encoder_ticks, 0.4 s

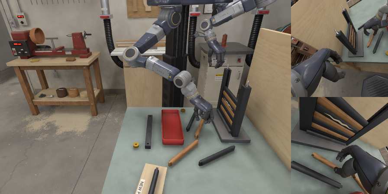R joints 84 51 -113 94 56 -38 -14, 439 -246 54, 1 -1 -100, 84 54 0, 24, tips 15 27 125, 24 66 125, 7 66 125, -10 42 57, -22 41 51. L joints -14 106 -115 132 64 -92 149, 253 3 248, -1 0 -100, -100 0 1, 33, tips 15 -23 124, 23 -71 125, 6 -70 125, -10 -41 66, -22 -39 59. Torso joints 691. Base. Camera 944 -838 578, -78 42 -47, 48 87 -3
3003,2631,758,3112,2686,1619,1892,24,15,27,125,24,66,125,7,66,125,-10,42,57,-22,41,51,1886,3251,734,3549,2782,1004,3746,33,15,-23,124,23,-71,125,6,-70,125,-10,-41,66,-22,-39,59,691,0,0,2048

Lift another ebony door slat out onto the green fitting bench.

2910,2746,877,3221,2802,1494,1904,35,15,21,124,24,71,125,7,72,125,-10,40,64,-21,39,56,1889,3255,739,3550,2786,1004,3743,34,15,-23,124,23,-71,125,6,-70,125,-10,-41,65,-22,-39,59,689,0,0,2048
